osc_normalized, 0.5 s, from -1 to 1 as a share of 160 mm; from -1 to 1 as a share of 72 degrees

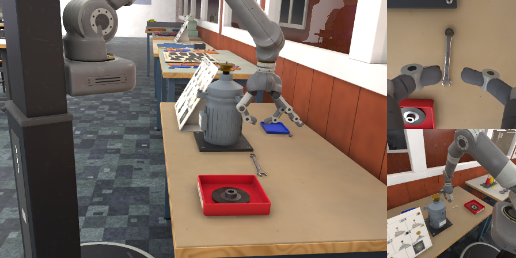R 558 -192 134, -1 0 -100, 85 -52 -1, 24, tips 0 -25 158, 30 125 157, 0 23 161, -30 125 157. Base. Camera -317 -1035 488, 55 77 -31, 82 -57 4

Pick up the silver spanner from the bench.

[0.004, -0.010, -0.428, -0.004, -0.002, -0.001, 0.68, 0.000, 0.000, 0.000, 0.000, 0.000, 0.000, 0.000, 0.000, 0.000, 0.000, 0.000, 0.000, 0.000, 0.000, 0.000]
